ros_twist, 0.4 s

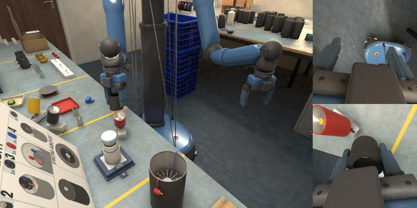R 472 -226 110, 21 -1 -98, -53 -84 -10, 57. L 523 365 94, 0 0 -100, 0 -100 0, 94. Base. Camera 1173 -142 560, -82 10 -56, 13 99 -1

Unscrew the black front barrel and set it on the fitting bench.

right_twist: {linear: {x: -0.041, y: 0.003, z: -0.168}, angular: {x: 0.13, y: 0.43, z: -1.02}}
right_gripper: {position: 0.048}
left_twist: {linear: {x: 0.000, y: 0.000, z: 0.000}, angular: {x: 0.00, y: 0.00, z: 0.00}}
left_gripper: {position: 0.094}
cmd_vel: {linear: {x: 0.000, y: 0.000}, angular: {z: 0.000}}
